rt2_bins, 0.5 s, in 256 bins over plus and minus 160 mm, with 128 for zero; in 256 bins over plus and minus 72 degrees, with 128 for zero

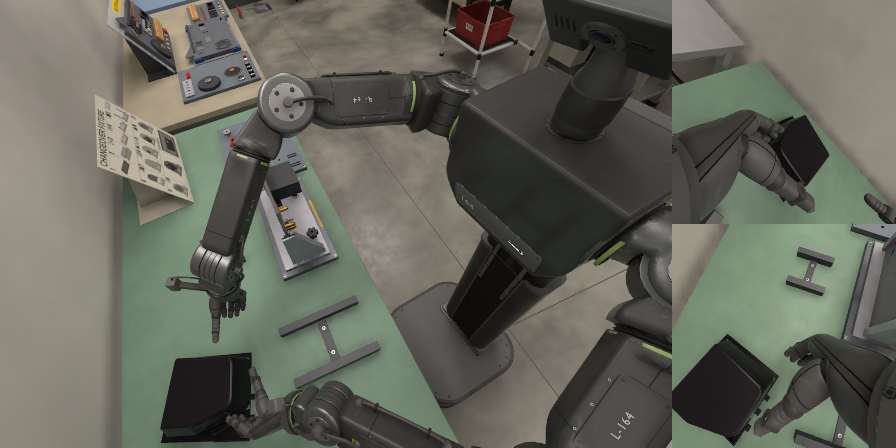R 661 -163 1050, 48 52 -71, -18 -73 -66, 81, tips 12 -11 103, 17 89 104, 4 89 105, -10 90 102, -24 88 86. L 666 -10 1044, 36 -89 -28, -76 -45 47, 81, tips 13 11 103, 18 -89 104, 3 -89 106, -11 -90 102, -23 -86 87. Base. Camera 478 169 1701, -19 -54 -82, -88 47 -11

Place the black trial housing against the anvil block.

0 128 128 128 128 128 128 0 128 128 128 128 128 128 128 128 128 128 128 128 128 128 128 128 128 128 128 128 128 0 128 128 128 128 128 128 128 128 128 128 128 128 128 128 128 191 132 128
